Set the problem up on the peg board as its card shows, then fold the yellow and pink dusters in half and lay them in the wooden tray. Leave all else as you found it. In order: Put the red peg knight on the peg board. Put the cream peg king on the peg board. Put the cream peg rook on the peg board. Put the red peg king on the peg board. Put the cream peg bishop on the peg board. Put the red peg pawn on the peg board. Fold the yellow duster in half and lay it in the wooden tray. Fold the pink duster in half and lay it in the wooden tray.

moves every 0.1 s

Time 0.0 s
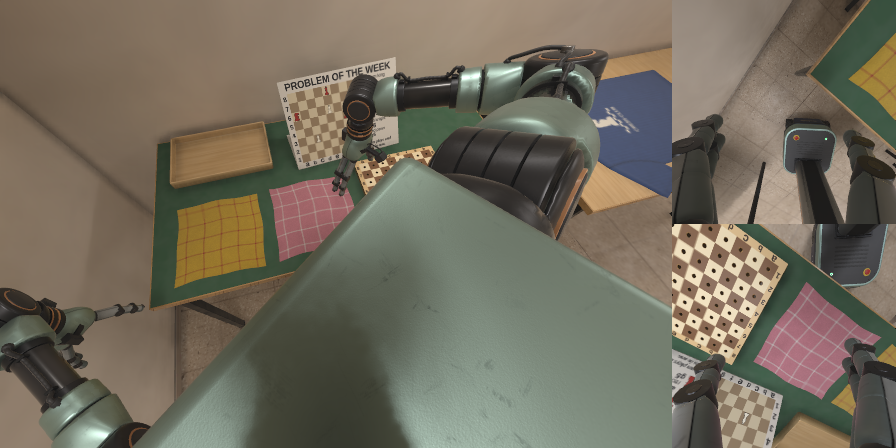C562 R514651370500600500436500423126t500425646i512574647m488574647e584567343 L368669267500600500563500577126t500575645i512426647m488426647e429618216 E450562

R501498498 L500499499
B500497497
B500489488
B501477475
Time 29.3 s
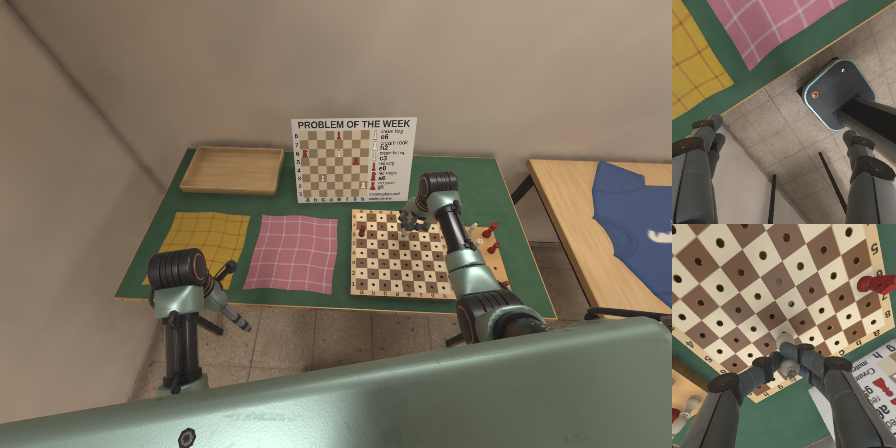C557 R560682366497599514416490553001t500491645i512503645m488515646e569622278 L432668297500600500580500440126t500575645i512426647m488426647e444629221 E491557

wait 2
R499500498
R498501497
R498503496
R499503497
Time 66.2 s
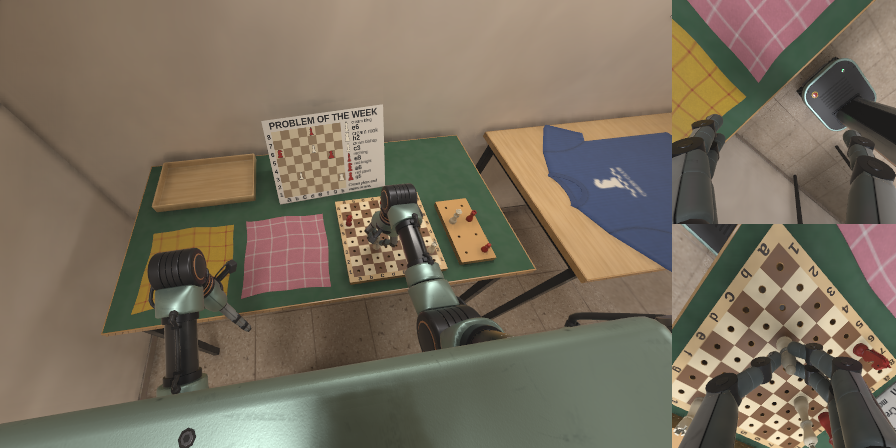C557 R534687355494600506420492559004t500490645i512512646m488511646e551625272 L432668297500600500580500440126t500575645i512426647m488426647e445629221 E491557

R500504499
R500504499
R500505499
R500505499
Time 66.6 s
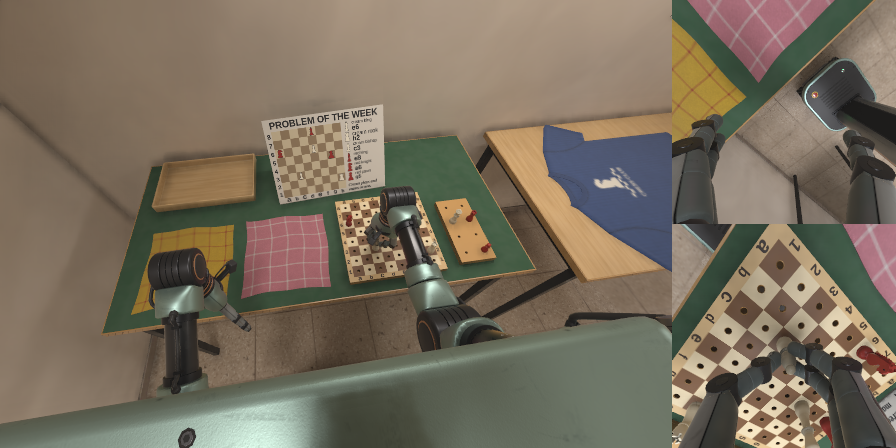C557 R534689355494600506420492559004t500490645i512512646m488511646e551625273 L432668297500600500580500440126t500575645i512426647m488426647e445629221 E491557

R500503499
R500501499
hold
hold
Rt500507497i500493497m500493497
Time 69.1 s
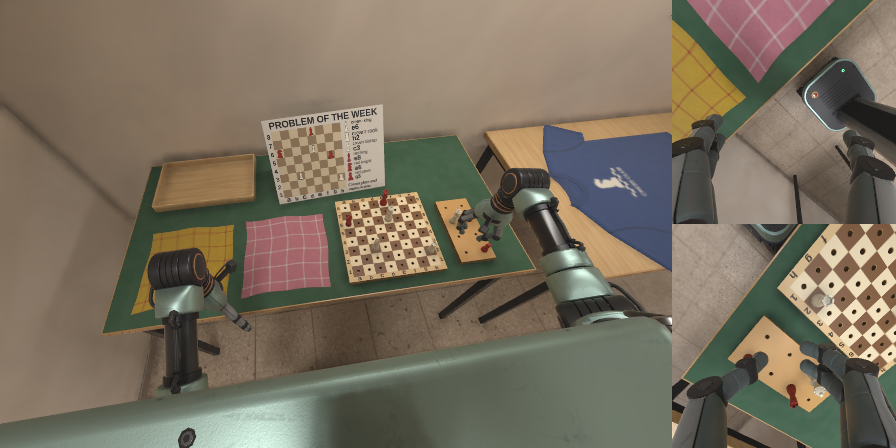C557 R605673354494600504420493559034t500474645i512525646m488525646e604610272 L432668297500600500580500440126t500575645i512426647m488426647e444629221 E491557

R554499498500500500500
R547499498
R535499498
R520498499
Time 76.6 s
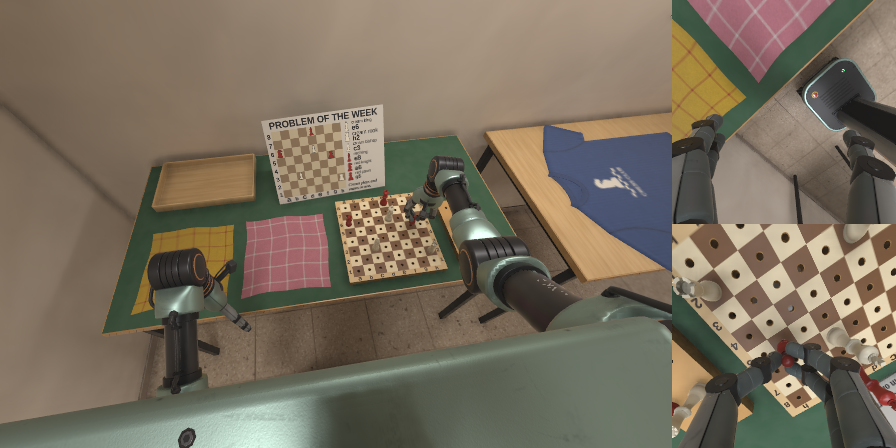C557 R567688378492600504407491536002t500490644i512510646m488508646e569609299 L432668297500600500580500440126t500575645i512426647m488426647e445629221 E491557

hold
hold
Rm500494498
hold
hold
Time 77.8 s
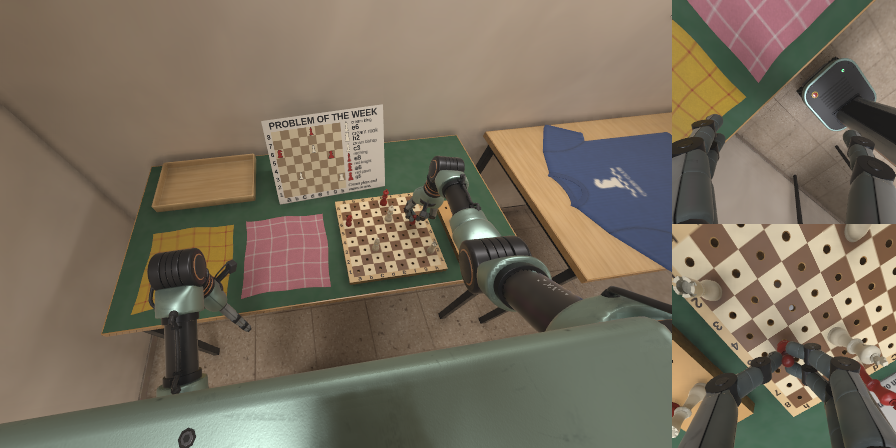C557 R567688378492600504407491536002t500490644i512510646m488508646e569609299 L432668297500600500580500440126t500575645i512426647m488426647e444629221 E491557

R499501499
R500501499
R500501499
R500501499
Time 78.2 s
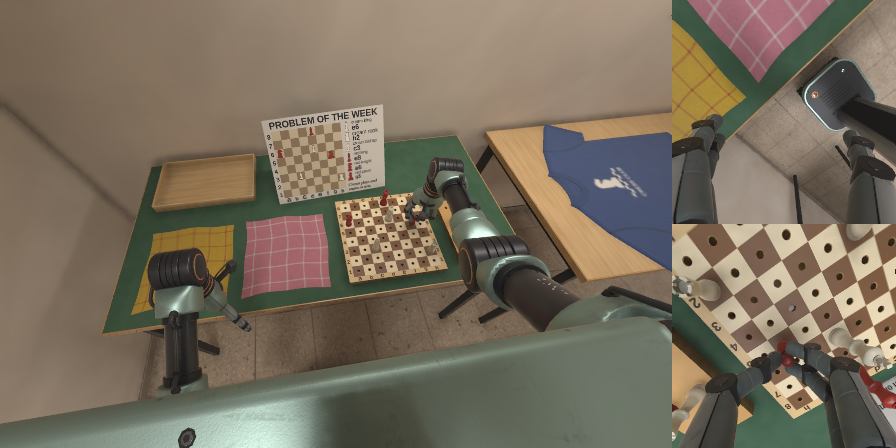C557 R567689378492600504407491536002t500490644i512510646m488508646e569609299 L432668297500600500580500440126t500575645i512426647m488426647e444629221 E491557

R499501499
R500501499
R500501499
R500502499
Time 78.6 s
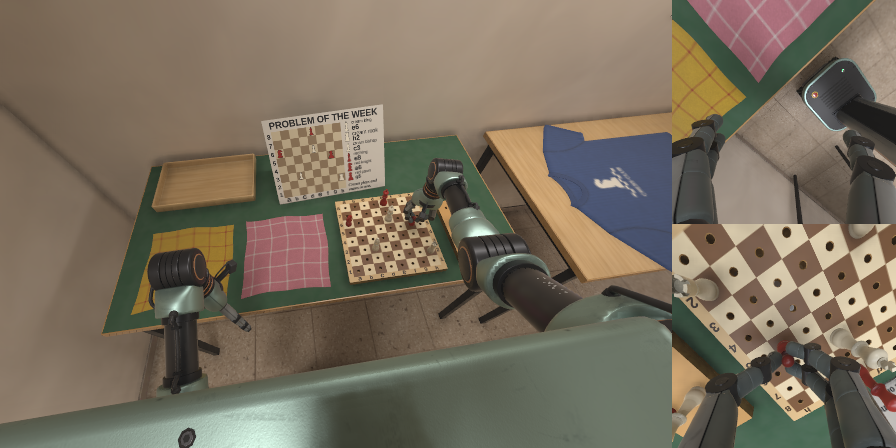C557 R567690378492600504407491536002t500490644i512510646m488508646e569608300 L432668297500600500580500440126t500575645i512426647m488426647e444629221 E491557

R500502499
R500503498
R500503498
R500504499
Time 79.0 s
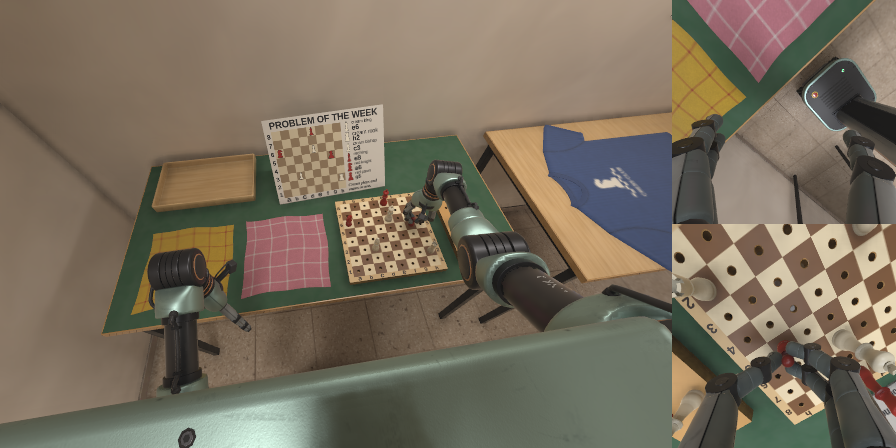C557 R567692378492600504407491536002t500490644i512510646m488508646e568608301 L432668297500600500580500440126t500575645i512426647m488426647e444629221 E491557

R500504499
hold
R500500498
Ri500490495m500493497
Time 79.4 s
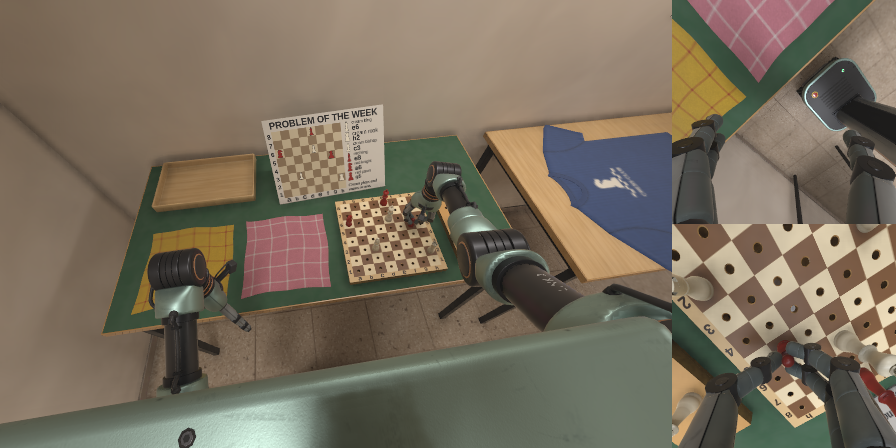C557 R567693379492600504407491536002t500490644i512510646m488508646e568607302 L432668297500600500580500440126t500575645i512426647m488426647e445629221 E491557

R500500499
Rt500511495i500489495m500492497
Rt500512495i500488495m500491497
Rt500506498i500494498m500496499 L500500504500501500500t500492500i500509500m500509500
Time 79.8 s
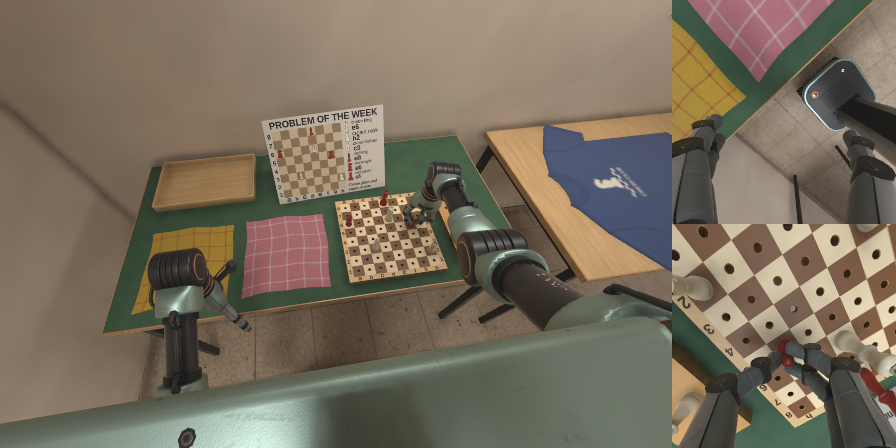C557 R567693379492600504407491536002t500490644i512510646m488508646e568607302 L432668297500600500580500440126t500575645i512426647m488426647e445629221 E491557

Rt500499500i500500501m500501500 L501501512501503499500t500488500i500512500m500512500
R500499499t500498500i500501500m500502500 L502501519502505499500t500489500i500511500m500511500
R500498499t500497500i500503500m500503500 L503501523502506499500t500491499i500511499m500511499
R500495499t500496500i500504500m500504500 L504501527502506499500t500493500i500511500m500511500
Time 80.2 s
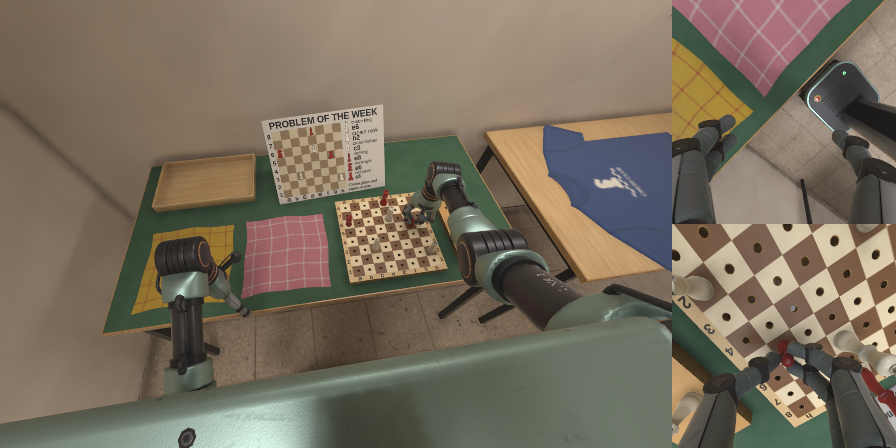C557 R567693378492600504407491536007t500487645i512512646m488510646e568607301 L433668305502600502575500434103t500561646i512441647m488441647e445630227 E491557

R500488498t500492500i500509500m500511500 L503501530502507499500t500494500i500511500m500511500
R500478498t500488500i500515500m500517500 L504500533503508498500t500494500i500505500m500505500
R500469498i500510500m500513500 L505499533503508498500t500493500i500505500m500505500
R497462499t500494500i500505500m500506500 L505498532503508499500t500493500
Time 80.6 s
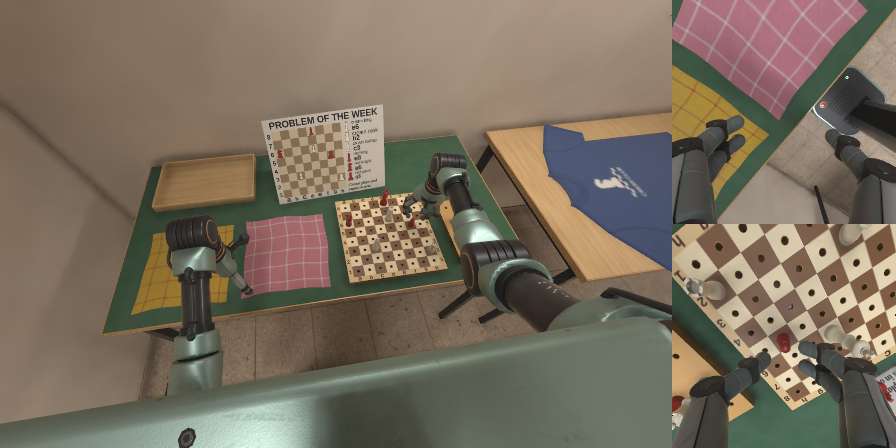C557 R567683378492600504407491536031t500476645i512524646m488524646e570610298 L435669320504600504567500426087t500554646i512449647m488449647e445629239 E491557

R491457500499502501500t500490500i500508500m500509500 L505497533503508499500t500502500i500503500m500503500
R483463501499507501500t500483500i500516500m500516500 L505496533503509499500t500496501i500508500m500508500
R474473501499513502500t500477500i500523500m500523500 L506494533503509499500t500497500i500501500m500501500
R467483501499517503500m500518500 L506493533503509499500t500494500i500504500m500504500
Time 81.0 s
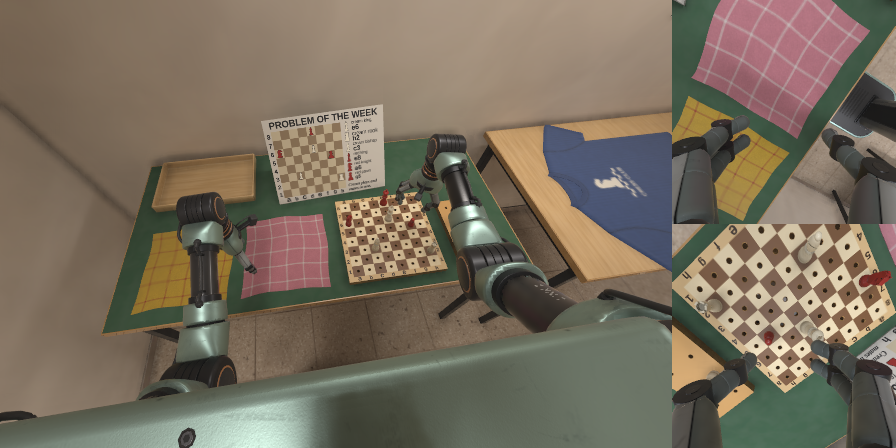C557 R561670379491599504411490545059t500462645i512537647m488537647e568611296 L437667332506600507558502419079t500551646i512455647m488455647e445626251 E491557

R464485502499518503500 L506492532503509499500t500498499i500497500m500497500
R463484502499518503500t500496500 L507491531503509499500i500498500m500498500
R462484503499518503500 L508489530504509499500
R463485502499517503500 L508488530504509499500
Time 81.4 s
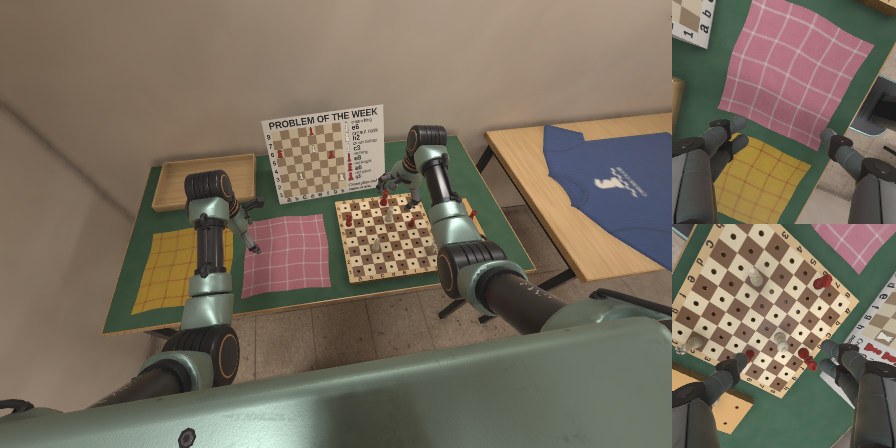C557 R546665380488599506427487567079t500451645i512548646m488548647e560611297 L440664346508599510547505412079t500549645i512453647m488453647e446622262 E491557

R461484502499518503500 L509487531503510499500
R462484502499518503500 L509486530503510500500
R461484502499518503500 L509485529504509500500
R462484502499518503500 L510484527504509500500
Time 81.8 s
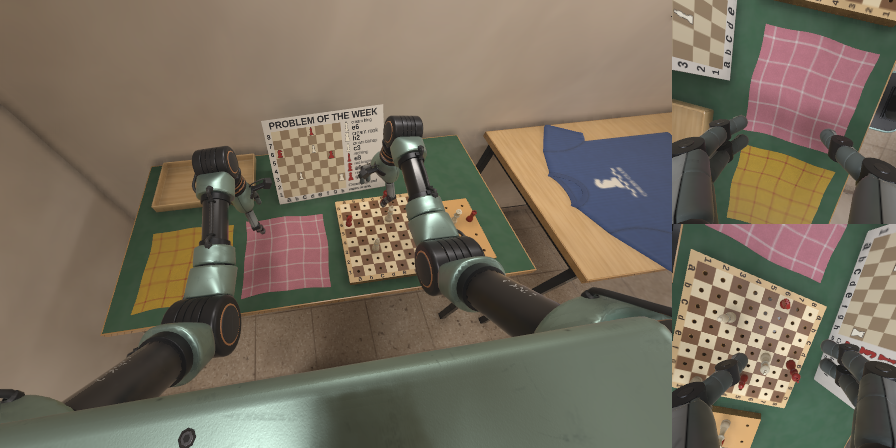C557 R527657382485599508451486586080t500451645i512548646m488548647e550610298 L445658361511599513533509406079t500549645i512452647m488452647e446615273 E491557

R463485502499518503500 L510482527504510500500
R464485502499518503500 L510483525503509501500
R463485502499518503500 L508484521503508501500
R467486501499516503500 L507486517503507500500
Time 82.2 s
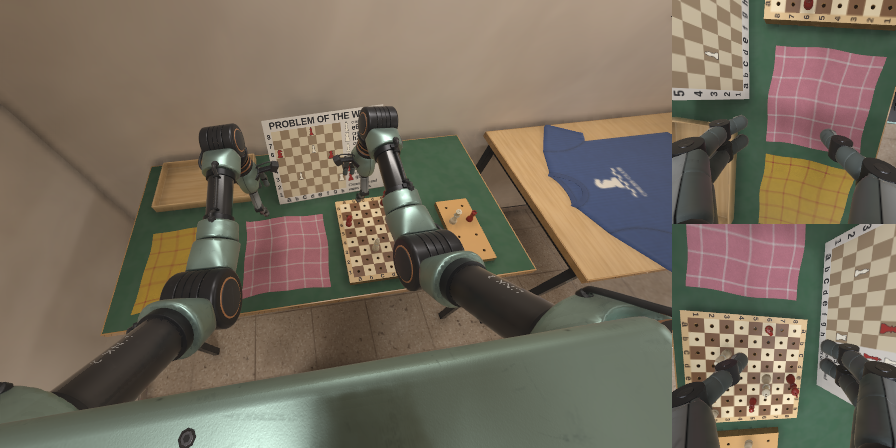C557 R513652383484598510473486595080t500451645i512548646m488548647e540606300 L448652370512598516521513403079t500549645i512452647m488452647e447608282 E491557

R474488501500512502500 L506488514502506500500
R484492500500508501500 L505491510501505500500
R494497499 L503495504501502500500
hold
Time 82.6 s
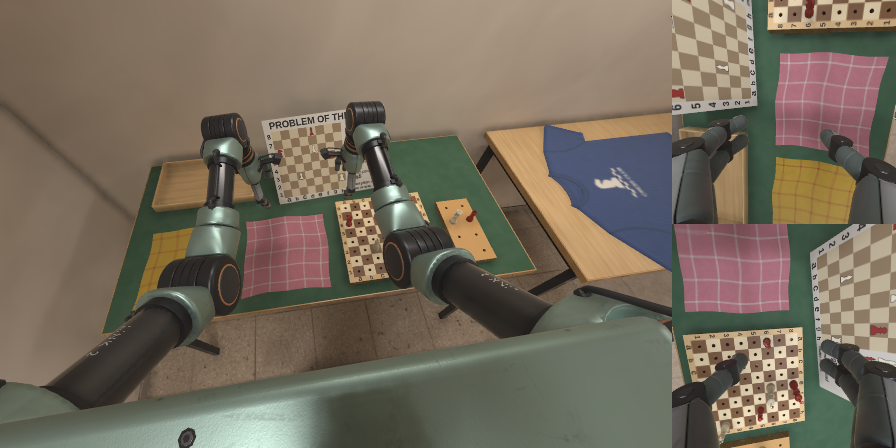C557 R506649384483598512485486598080t500451645i512548646m488548647e535604300 L450649375513598517515515402079t500549645i512452647m488452647e447604286 E491557

hold
hold
hold
hold
B499505500
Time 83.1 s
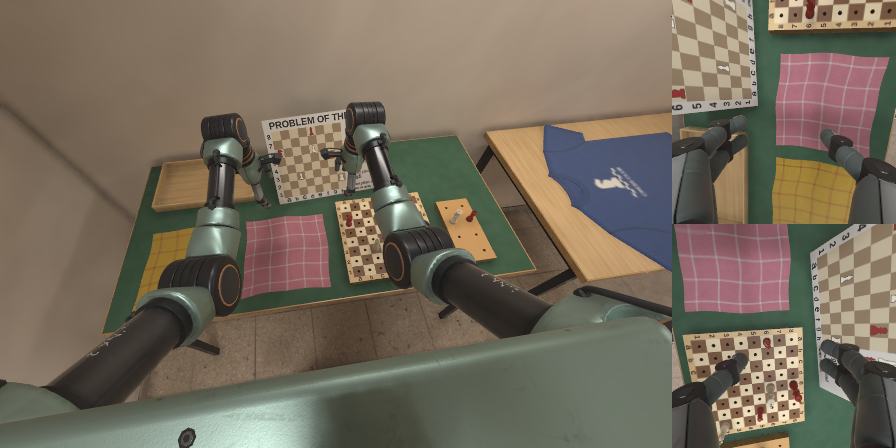C557 R506649384483598512485486598080t500451645i512548646m488548647e535604300 L450649375513598517515515402079t500549645i512452647m488452647e447604286 E491557

B497513500
R499498498 B495523500
B494532500
B492540500
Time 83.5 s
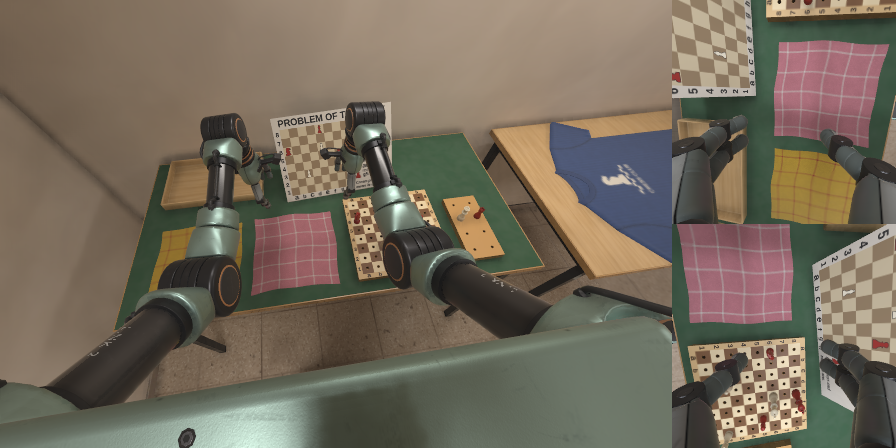C557 R505649383483598512485486598080t500451645i512548646m488548647e536604300 L449649375512598517515515402079t500549645i512452647m488452647e448604287 E491557

B491548500
B489553500
B488559500
B487564500
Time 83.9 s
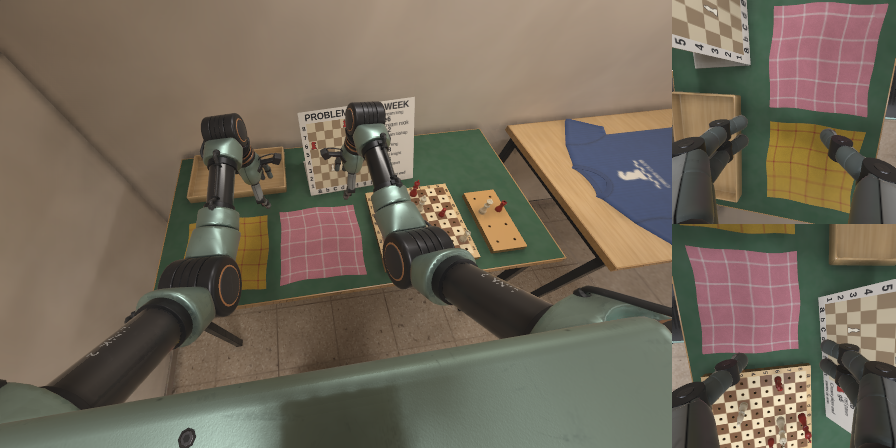C557 R505649383483598512485486598080t500451645i512548646m488548647e538604301 L450649375512598517515515402079t500549645i512452647m488452647e450604287 E491557

B487568500
B487568500
B486569500
B486570499
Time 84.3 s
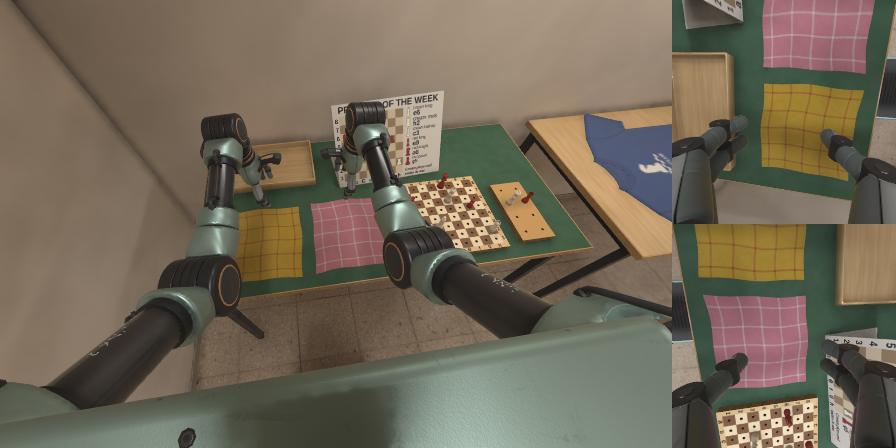C557 R506649383483598512485486598080t500451645i512548646m488548647e539604301 L450649375513598517515515402079t500549645i512452647m488452647e451604287 E491557

B487566499
B487564500
B488558500
B489554500
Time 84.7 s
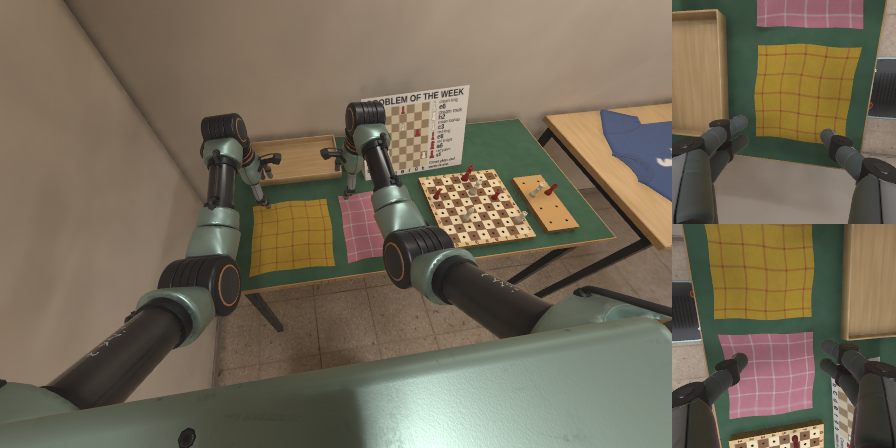C557 R506649384483598512485486598080t500451645i512548646m488548647e536604300 L450649375513598517515515402079t500549645i512452647m488452647e448604287 E491557

B491547500
B492539500
B494531500
B496522500
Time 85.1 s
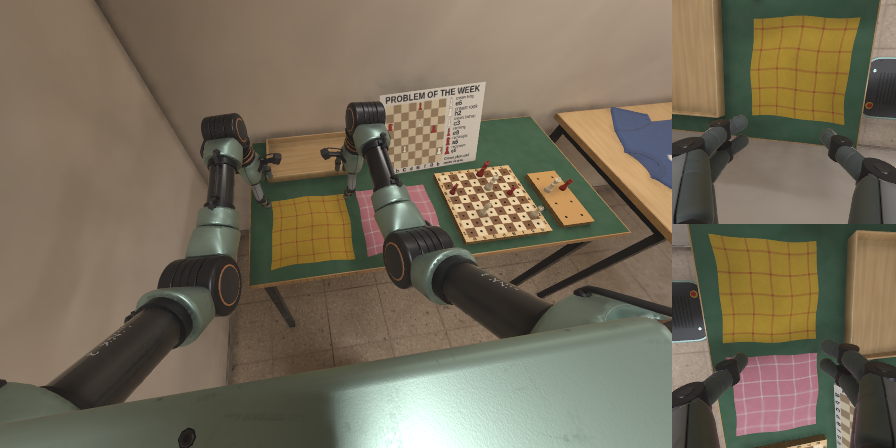C557 R506649384484598512485486598080t500451645i512548646m488548647e538604301 L451649376513598517515515402079t500549645i512452647m488452647e449604287 E491557

B498512500
hold
hold
hold
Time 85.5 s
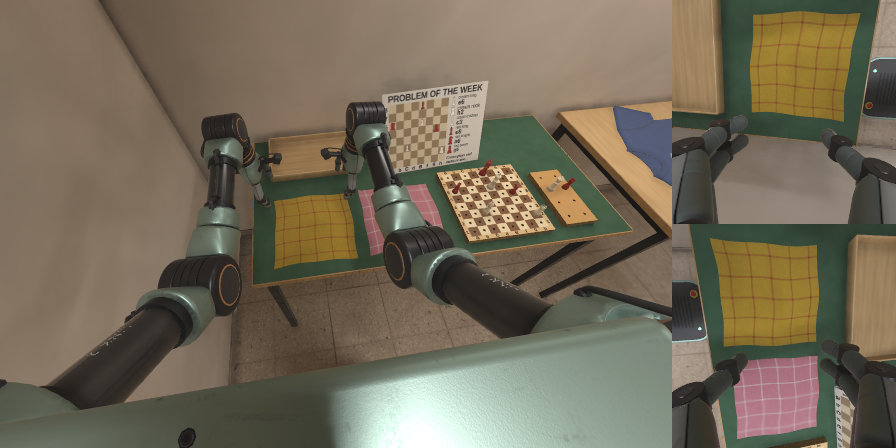C557 R506649384483598512485486598080t500451645i512548646m488548647e536604300 L451649375513598517515515402079t500549645i512452647m488452647e447604287 E491557

hold
hold
hold
hold
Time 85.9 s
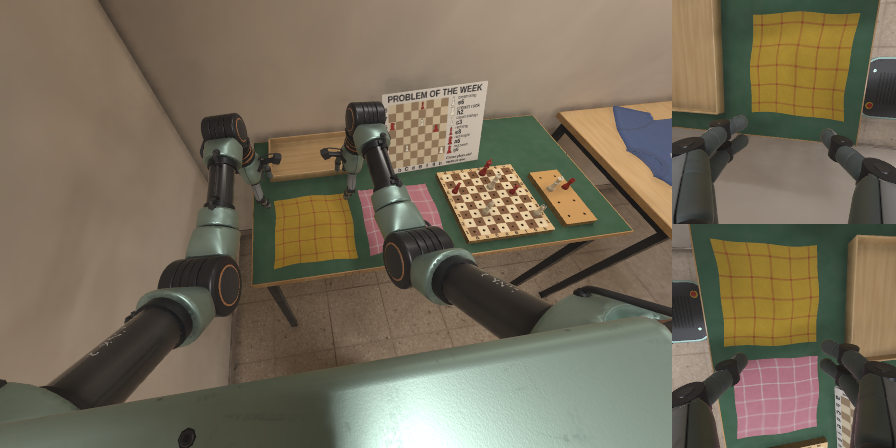C557 R506649384483598512485486598080t500451645i512548646m488548647e536604300 L450649375513598517515515402079t500549645i512452647m488452647e447604286 E491557

hold
hold
R501500499 L501500499
R500503498e500503502 L500503499e499503502
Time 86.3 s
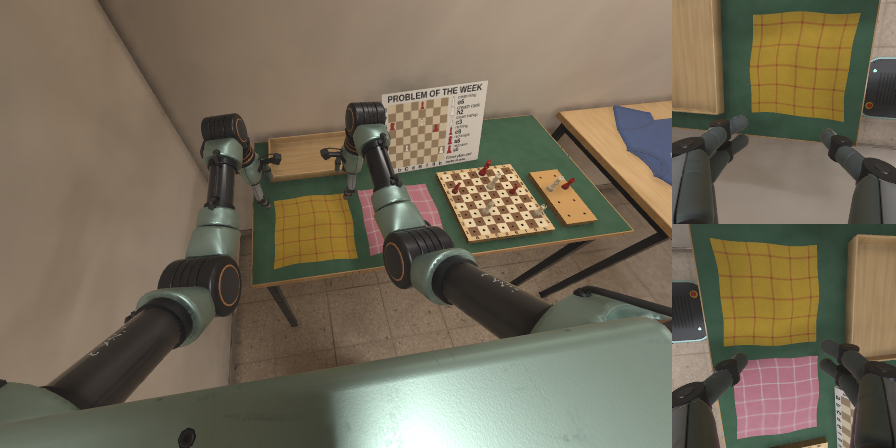C557 R506649384483598512485486598080t500451645i512548646m488548647e535604300 L450649375513598517515515402079t500549645i512452647m488452647e447604286 E491557

R500510498e500509502 L500509498e499509502
R500516498e500515502 L500516498e499516502
R500521499e501518502 L500522499e499519502
R500526499e501520502 L500527499e499520501
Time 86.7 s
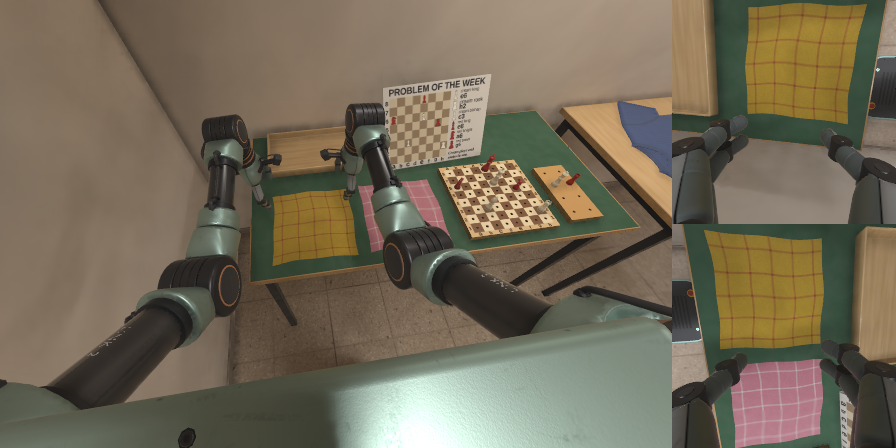C557 R506650383483598512485486598080t500451645i512548646m488548647e535604300 L450650375513598517515515402079t500549645i512452647m488452647e447604286 E491557

R501524499e501519502 L500524499e499520501
R501520499e501519502 L500520498e499519502
R500519499e500519502 L500518498e499519502
R500520498e500519502 L500519498e499519502
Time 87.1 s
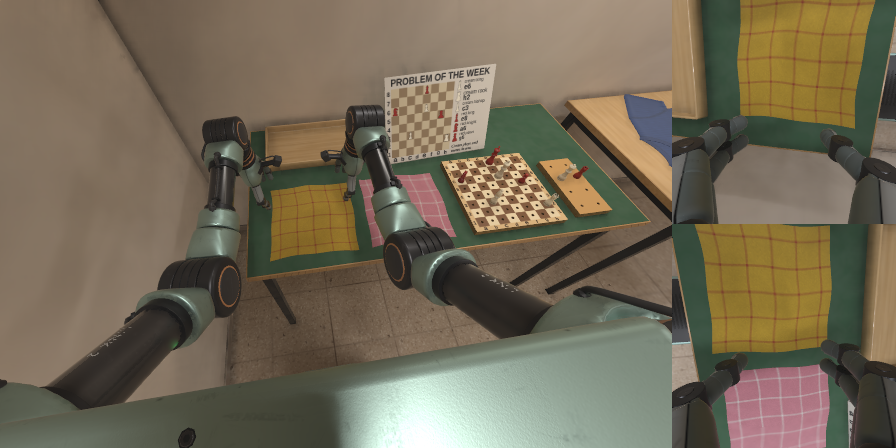C557 R506651384483598512485486598080t500451645i512548646m488548647e535603300 L450651375513598517515515402079t500549645i512452647m488452647e447603286 E491557

R500518499e500519502 L500518499e499518502
R500519499e500519502 L500519499e499519502
R500519499e500519502 L500519499e499519502
R500520498e500519502 L500520499e499519502
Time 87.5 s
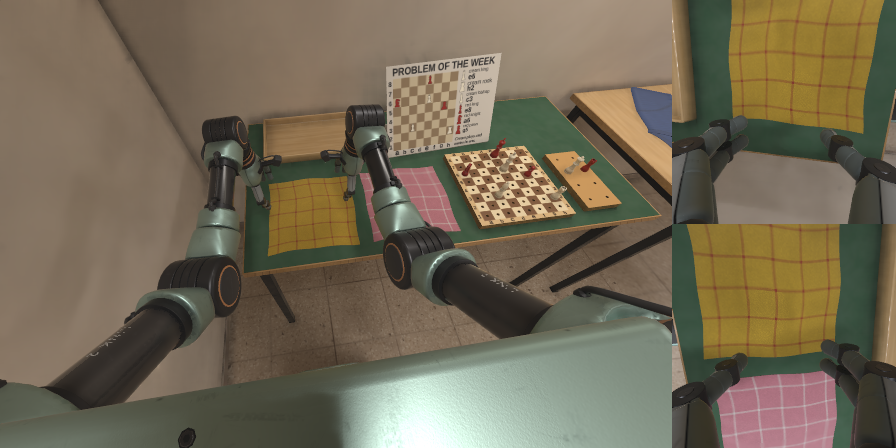C557 R506651384483598512485486598080t500451645i512548646m488548647e535603300 L450650375513598517515515402079t500549645i512452647m488452647e447603286 E491557

R500519498e500519502 L501519499e499519502
R500520499e500519502 L501520499e499519502
R500519499e500519502 L500519499e499519502
R501519499e500519502 L500519498e499520502
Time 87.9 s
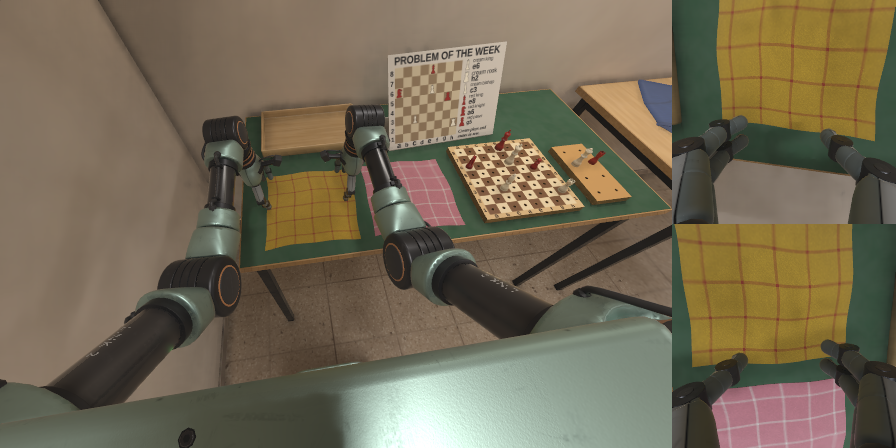C557 R506651384483598512485486598080t500451645i512548646m488548647e535603300 L450650375513598517515515402079t500549645i512452647m488452647e447603286 E491557

R501516499e500519502 L500516499e499519502
R500510499e500515503 L500511499e500515502
R500503499
hold
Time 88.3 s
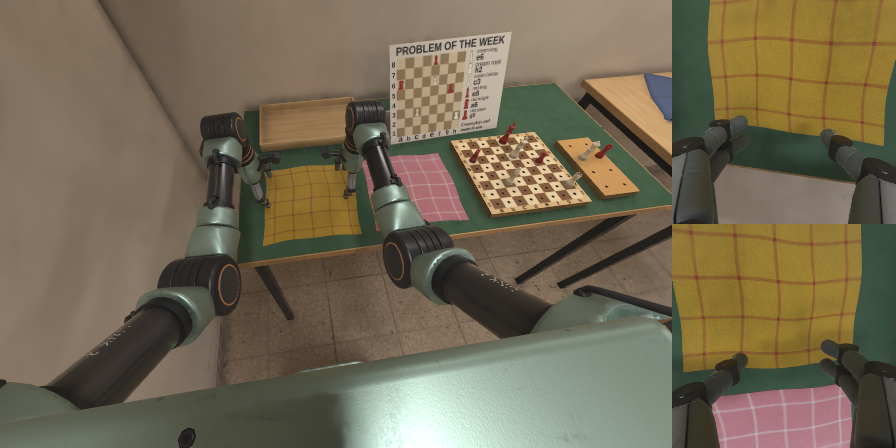C557 R506649383483598512485486598080t500451645i512548646m488548647e535604300 L450648375513598517515515402079t500549645i512452647m488452647e447604286 E491557

L501499498
hold
hold
R501505499498501497500 L503504500497500502500
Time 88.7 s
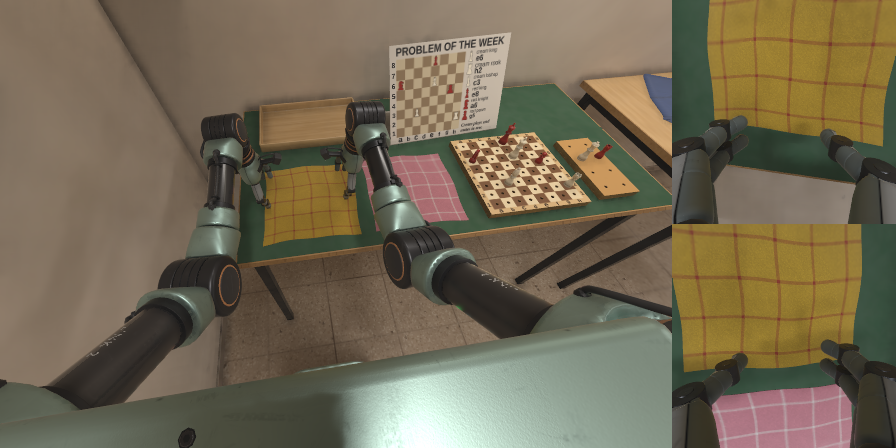C557 R506649384484598511485486598080t500451645i512548646m488548647e535604300 L450649375512598516515515402079t500549645i512452647m488452647e447604287 E491557

R501509498496501494500 L506509501494500505500
R501513498494502491500 L508514502491501507500
R501516498493502489500 L509517501490501508500
R501516498494502491500 L508516500492500507500
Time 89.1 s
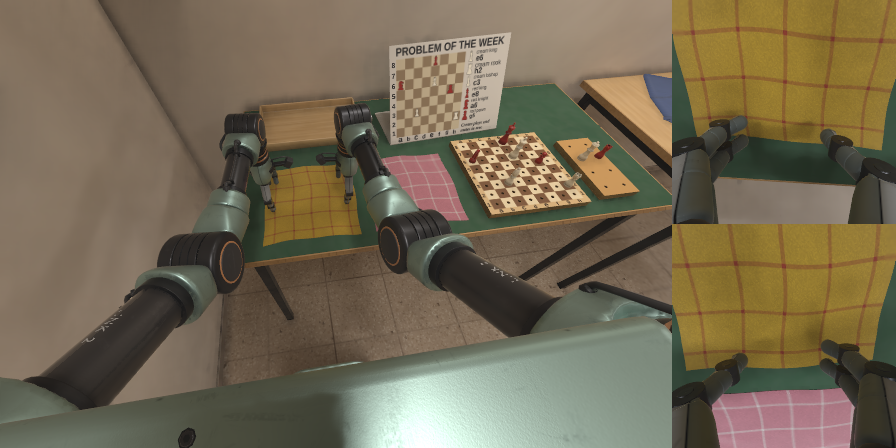C557 R507656383497600502486497599080t500451645i512548646m488548647e533598304 L454656376503600503513503401079t500549645i512452647m488452647e449596293 E491557

R502514498497501495500 L505515499495500504500
R501514497 L502514498498500502500
R501514497 L501513497
R501508498500500500500 L500508497
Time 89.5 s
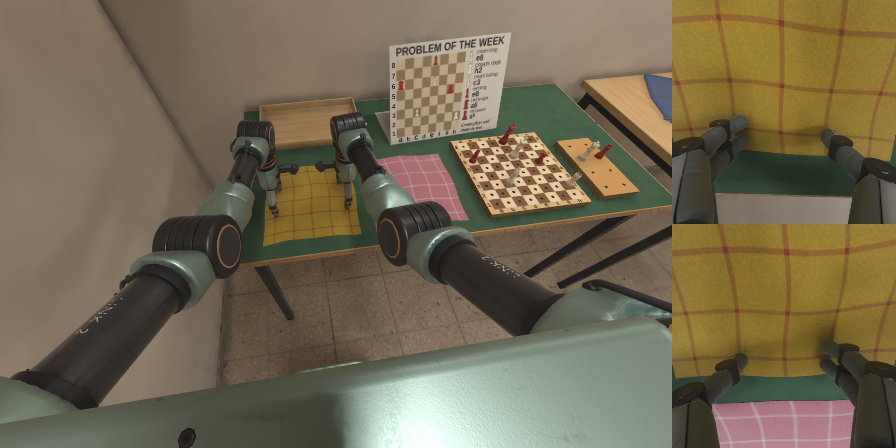C557 R507661383500600501487499599080t500451645i512548646m488548647e532595306 L455661376500600500513500401079t500549645i512452647m488452647e450590297 E491557

hold
R500499499
hold
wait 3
L500498497
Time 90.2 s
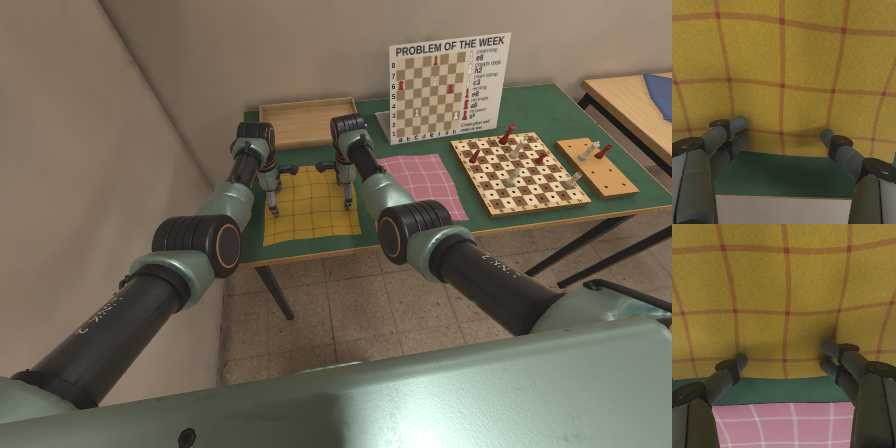C557 R507662383500600501487499599080t500451645i512548646m488548647e532595307 L454662376500600500513500401079t500549645i512452647m488452647e449590297 E491557

hold
hold
hold
hold
R501500498 L500500498
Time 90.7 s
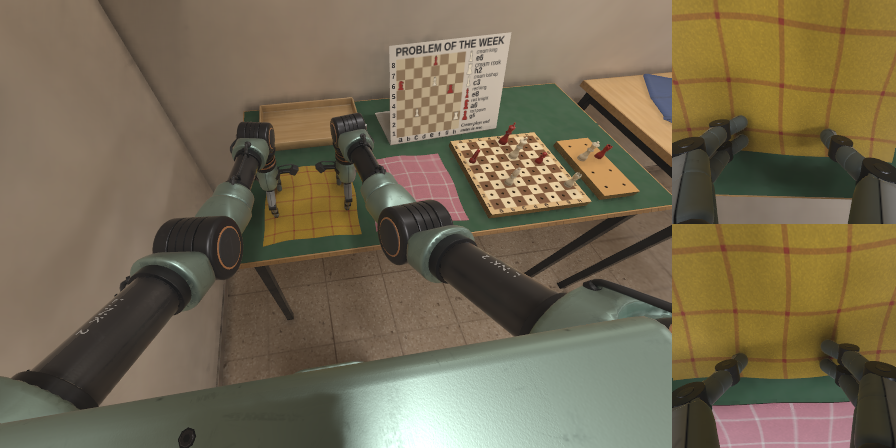C557 R507662383500600501487499599080t500451645i512548646m488548647e532595307 L454662376500600500513500401079t500549645i512452647m488452647e450590297 E491557

R501502498 L500501498
R500502499 L500502498
R500502499 L500502498
R500502498 L500503498
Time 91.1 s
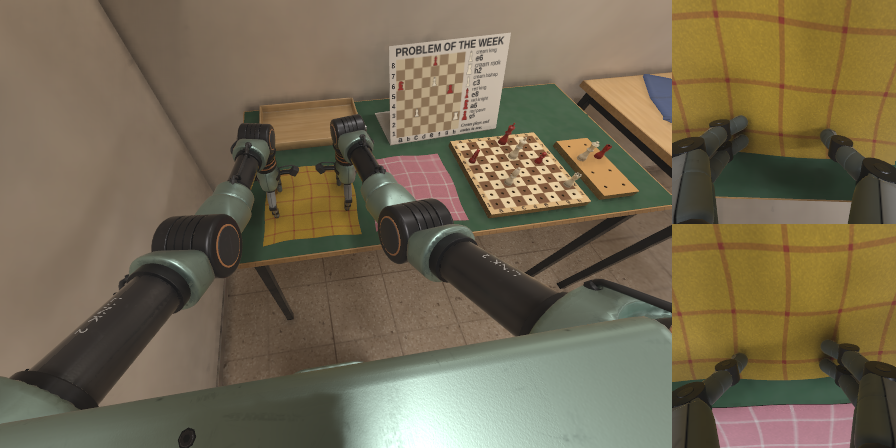C557 R507663383500600501487499599079t500451645i512548646m488547646e532594308 L454663376500600501513501401079t500549645i512453647m488453647e449590298 E491557

hold
Li500499500m500499500
R500503499
Li500498500m500498500
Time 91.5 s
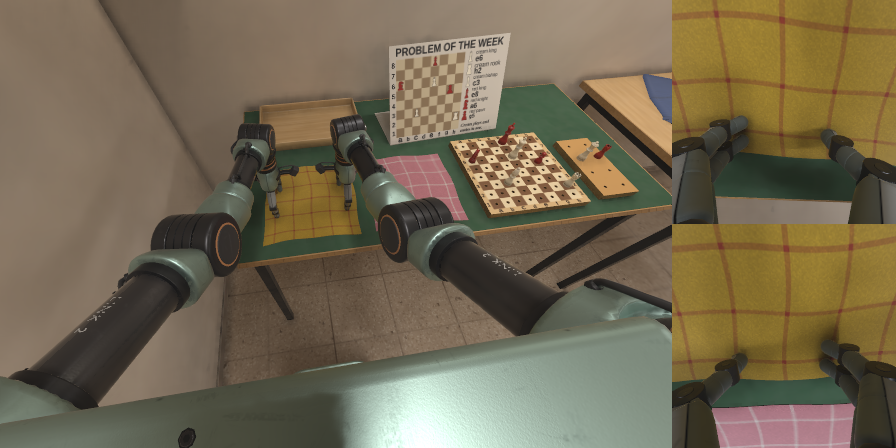C557 R507663384500600501487499599080t500451645i512548646m488547646e532594308 L454663377500600501513501401079t500549645i512453646m488453646e449589298 E491557

Rt500500501
Rm500501501
Rt500500501 Li500498500
Rm500502500
Rm500502500 Li500497500m500498500
hold
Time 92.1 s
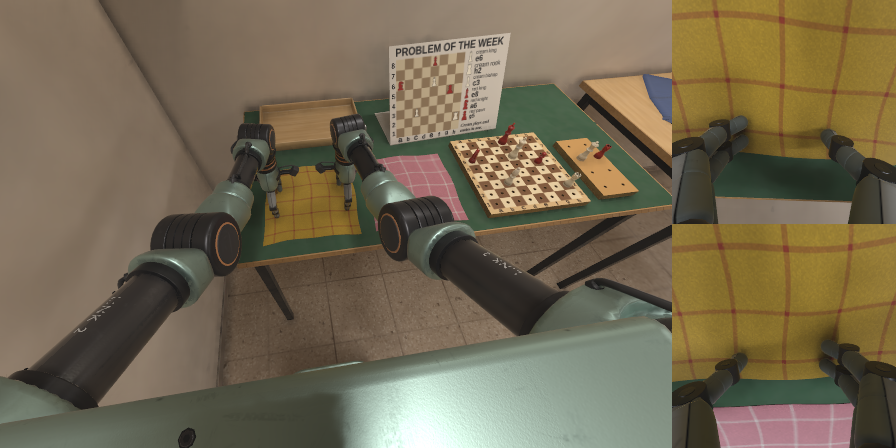C557 R507663384500600501487499599080t500451646i512548646m488547647e532593309 L454663377500600501513501401079t500549645i512453646m488453646e449589298 E491557

R500503498499500500500m500503500 L500502498500500500500t500499501m500497501
hold
R500502498
Rt500503499i500497500m500498500 Lt500496500i500503500m500502500
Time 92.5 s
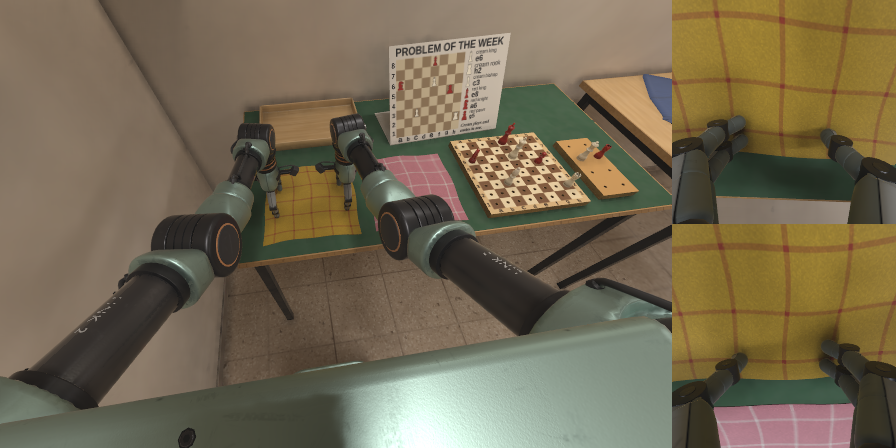C557 R507663384500600500487500599080t500451646i512548646m488547647e532593309 L454663377500600501513501401081t500549646i512450646m488452647e449589298 E491557

R501503497t500510499i500492500m500493500 L500503497t500490499i500509500m500507499
Rt500516499i500487500m500488500 Lt500484499i500513500m500512499
R500502497t500517499i500486500m500486500 L500502497t500482498i500513499m500513499
R500503498t500516498i500487499m500484499 L500502498t500483498i500512499m500512499
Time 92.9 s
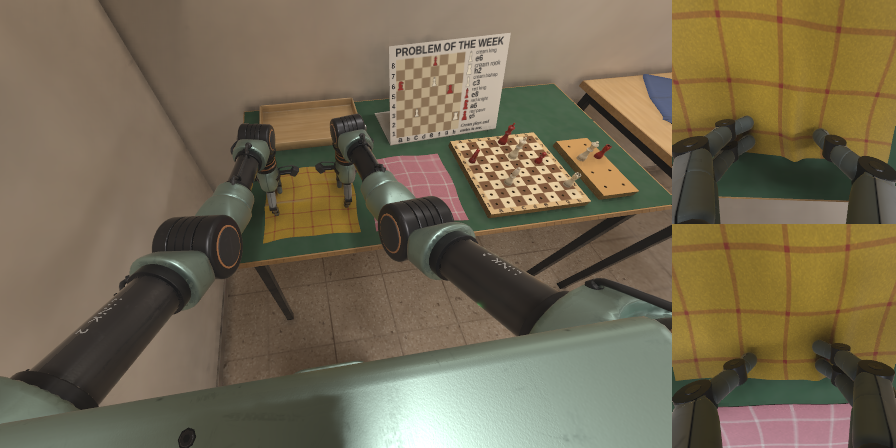C557 R507663384500600501487499599058t500464645i512537646m488541647e532593308 L454663376500600501513501401059t500538645i512461646m488462646e449590297 E491557

Rt500512498i500490499m500486499 Lt500486498i500512499m500511499
R501503496t500506499i500494499m500489499 Lt500492500i500508500m500508500
R501502495t500497501i500501500m500495500 Lt500501501i500502501m500502501
Rt500491502i500506501m500499501 Lt500509502i500498501m500496501
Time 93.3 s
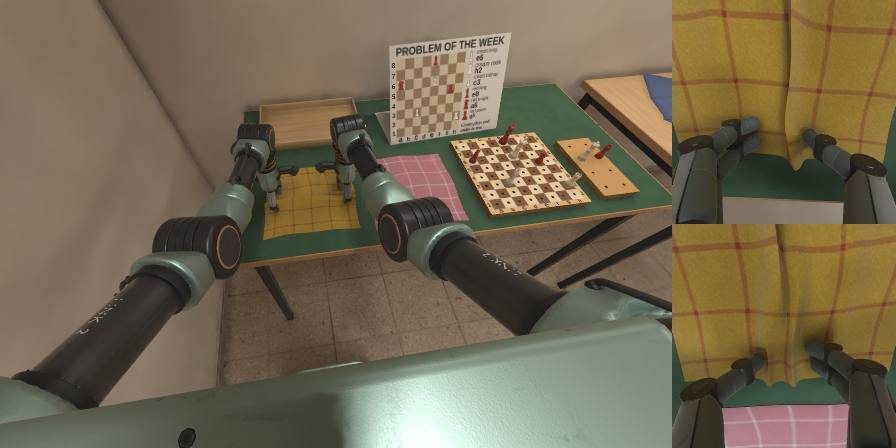C557 R507663383500600501487499599047t500470644i512531646m488537646e532594308 L454663376500600502513502401046t500530644i512466646m488467646e449590297 E491557

Rt500490501i500508501m500501500 Lt500510502i500496501m500495501
Rt500493501i500504501m500498500 Lt500506501i500499501m500497501
R501503497t500494501m500497500 Li500499500
R501503497t500500501i500499500m500499500 L500503497t500499500i500502500m500501500
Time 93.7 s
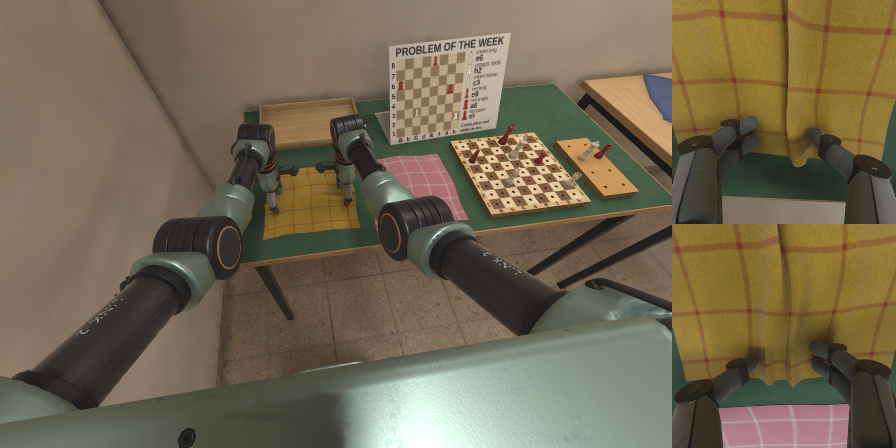C557 R507663384500600501487499599056t500464645i512535646m488538646e532593308 L454663377500600502513502401054t500536646i512464647m488465647e449590297 E491557

Rt500507500i500496500m500495500 Lt500499500
Rt500513498i500491499m500491499 Lt500497500m500502500
Rt500517496i500488498m500487498 Lt500491498i500506499m500506499
Rt500516496i500488498m500486498 Lt500485497i500511498m500511498
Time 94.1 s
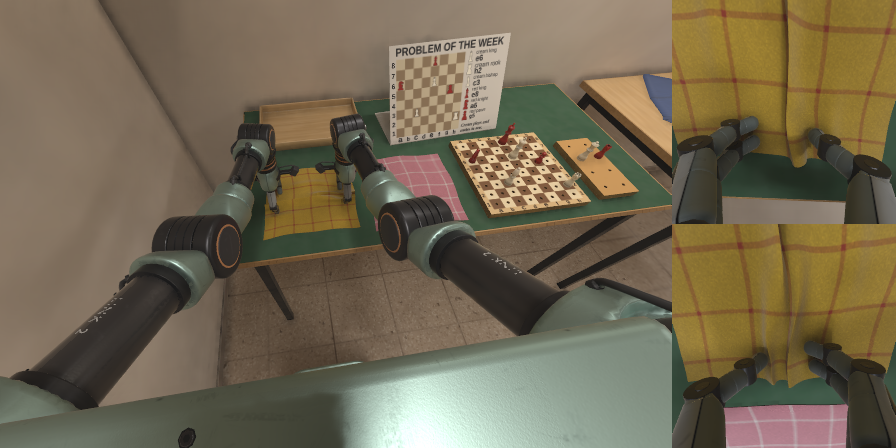C557 R507663384500600501487499599037t500477643i512527645m488534645e532593308 L454663377500600502513502401050t500533645i512465646m488466646e449590297 E491557

Rt500512497i500489498m500486498 Lt500483496i500513498m500513498
Rt500508499i500491499m500487499 L500502495t500487497i500513498m500513498
R501502495t500503501i500495500m500490500 Lt500491498i500512498m500513498
L501502495t500493499i500510499m500511499
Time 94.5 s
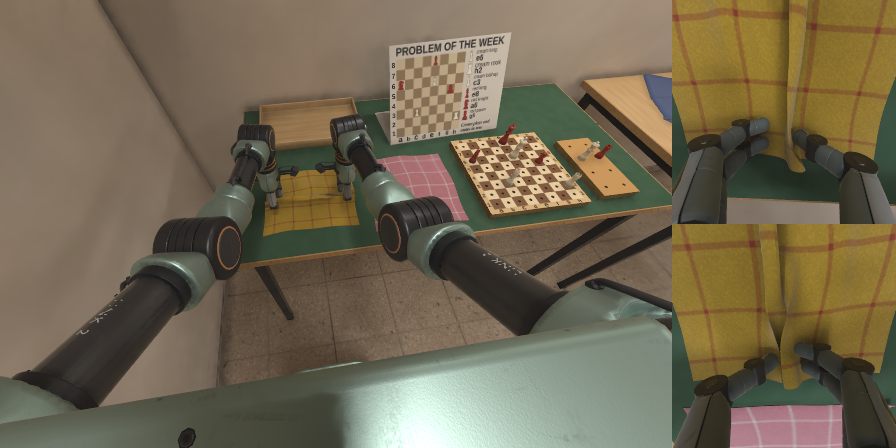C557 R507663384500600501487499599020t500486642i512518644m488526645e532593308 L454663376500600502513502401021t500517641i512478644m488478644e450590297 E491557

R501503495t500498502i500500501 L501502495m500509499
Rt500497502m500495500 Lt500496500i500506500m500507500
Rt500495502i500503501m500496500 L500502496t500500501i500504500m500504500
Rt500493502i500504502m500496501 L500503496m500503500
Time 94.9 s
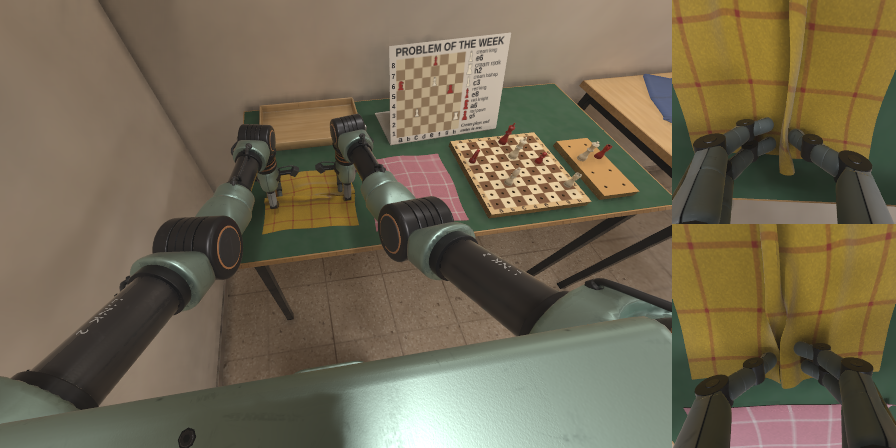C557 R507663384500600501487499599022t500483644i512519645m488526646e532594308 L454663377500600502513502401013t500513642i512481645m488484644e450590297 E491557

Rt500492502m500495501 Lt500502502i500503501m500500501
Rt500499501i500500501m500499501 Lt500498500i500505500m500503500
Rt500507499i500495499m500495499 Lt500497500
R501504496t500514496i500490497m500491497 Lt500492497i500509498m500507498
